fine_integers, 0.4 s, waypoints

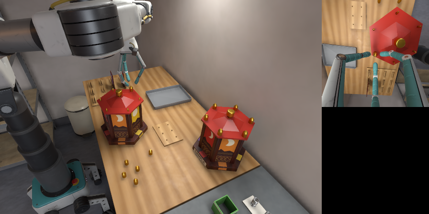R 487 -134 236, 0 0 -100, -87 50 0, 33, tips 0 -23 199, 20 11 200, -20 12 199. Camera 254 -837 674, 38 68 -63, 88 -48 1
48691,-13430,23580,-15708,27202,39,3334,0,-2306,19912,1957,1135,19968,-2034,1184,19927

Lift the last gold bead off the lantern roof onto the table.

48775,-13409,19934,-15709,27191,47,2021,0,-1690,19910,1198,670,19966,-1425,874,19925
